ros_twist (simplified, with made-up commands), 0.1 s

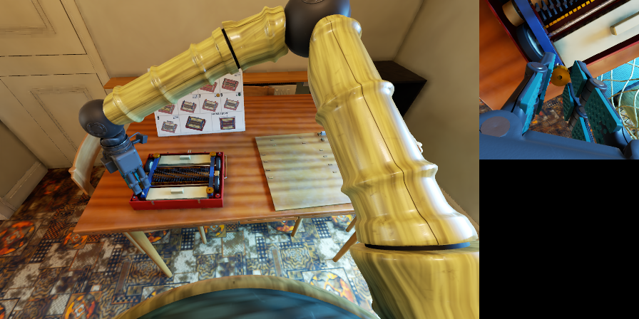R 563 239 889, 0 1 -100, -77 -63 0, 22. Base. Head -8 44. Camera 131 -12 1373, 71 -11 -70, -15 -99 0

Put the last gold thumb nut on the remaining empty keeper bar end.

twist: {linear: {x: 0.008, y: 0.009, z: -0.050}, angular: {x: 0.00, y: 0.00, z: 0.00}}
gripper: {position: 0.000}
cmd_vel: {linear: {x: 0.000, y: 0.000}, angular: {z: 0.00}}
head: {pan: 0.00, tilt: 0.00}
